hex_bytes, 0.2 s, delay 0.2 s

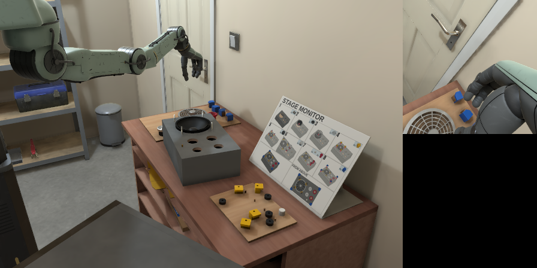R -62 516 1716, 0 100 0, 61 0 79, 49, tips 19 22 149, 31 90 150, 8 90 150, -13 49 79. Base. Camera 747, -1 45 90, 100 2 0

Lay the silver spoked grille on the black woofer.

7F47FC8FB800800800930800800800800800800800800800800800800800800800
